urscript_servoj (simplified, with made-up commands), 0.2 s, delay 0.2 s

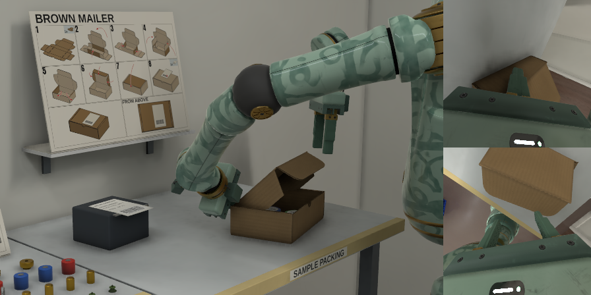R joints 82 26 -83 125 115 -116 104, 340 -49 995, 4 6 -100, 54 -84 -3, 71. L joints 81 14 -125 55 -15 51 144, 517 -4 846, -11 -81 -58, -7 -57 82, 0. Torso joints 359. Base. Camera -97 1425 1280, 41 -89 -19, -91 -42 1
right: servoj([1.4270, 0.4458, -1.4572, 2.1844, 2.0111, -2.0171, 1.8152])
right: rq_move(91)
left: servoj([1.4217, 0.2444, -2.1814, 0.9657, -0.2628, 0.8868, 2.5113])
left: rq_move(255)
set_torso([0.359])
set_base([0.000, 0.000, 0.0000])

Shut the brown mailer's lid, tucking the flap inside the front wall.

right: servoj([1.3729, 0.4189, -1.3383, 1.9985, 2.1773, -2.1406, 1.2098])
left: servoj([1.4244, 0.2461, -2.1821, 0.9697, -0.2626, 0.8843, 2.5138])
